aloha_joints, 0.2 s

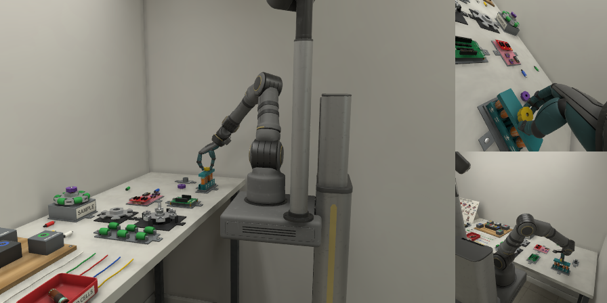R joints 92 23 39 109 30 41 -90, 361 -293 96, 0 0 -100, 98 19 0, 19, tips 12 21 104, 20 53 106, 5 53 105. Torso joints 493. Base. Camera -117 1267 436, 24 -96 -16, -97 -24 0
[1.611, 0.408, 0.682, 1.910, 0.529, 0.721, -1.563, 0.24, 0.012, 0.021, 0.104, 0.020, 0.053, 0.106, 0.005, 0.053, 0.105, 0.493, 0.000, 0.000, 0.000]

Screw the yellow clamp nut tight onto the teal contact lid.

[1.534, 0.212, 0.630, 2.126, 0.664, 0.371, -1.174, 0.05, 0.015, 0.041, 0.098, 0.018, 0.042, 0.102, 0.005, 0.046, 0.102, 0.493, 0.000, 0.000, 0.000]
